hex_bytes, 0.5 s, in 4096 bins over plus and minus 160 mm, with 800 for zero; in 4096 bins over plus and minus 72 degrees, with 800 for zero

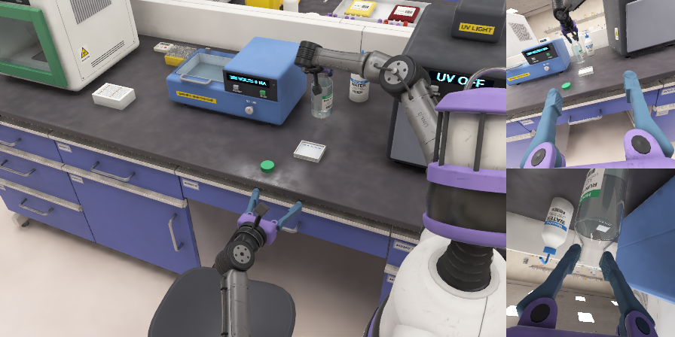R 175 797 1401, 29 64 71, -93 0 37, 33. L 5 847 860, 46 5 89, 89 0 -46, 100. Camera 964, -4 65 76, 100 6 0

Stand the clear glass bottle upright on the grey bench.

7FD8028047FE7FC80256F800800800800800800000
